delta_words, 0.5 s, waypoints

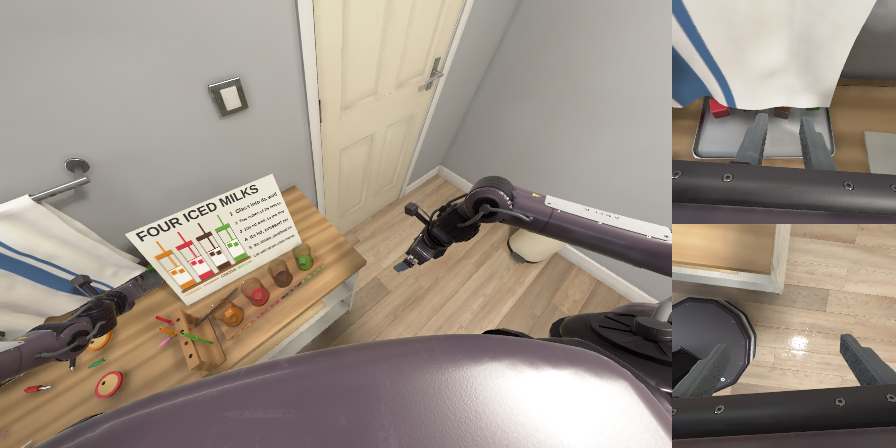R 212 579 305, -19 97 16, 64 0 77, 110. L -645 685 252, -43 64 64, 83 0 56, 31. Base. Camera 745, 0 82 58, 100 0 0

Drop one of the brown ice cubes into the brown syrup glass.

R away 1 L left 19 down 38 away 30 tipaway 0 B500500500
